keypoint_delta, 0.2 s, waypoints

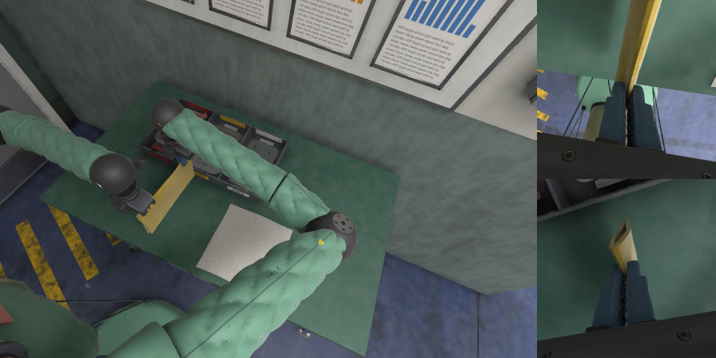R -205 755 494, 0 100 0, 90 0 -44, 4. L -292 755 317, 0 100 0, 89 0 -45, 4. Base. Camera 1735, 8 86 51, 100 -10 0

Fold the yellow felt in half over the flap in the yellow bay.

R510486552503501498495501502 L511487552497499502505499497
